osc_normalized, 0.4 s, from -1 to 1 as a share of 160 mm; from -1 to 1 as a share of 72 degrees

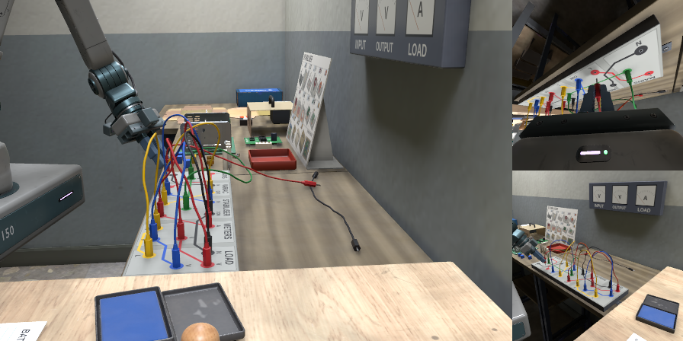R 341 253 79, 59 -22 -78, 35 94 0, 10. Base. Camera 695 -800 354, -13 96 -26, 99 14 -1

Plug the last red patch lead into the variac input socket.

[0.041, -0.028, -0.063, -0.006, -0.004, -0.008, 0.99, 0.000, 0.000, 0.000]
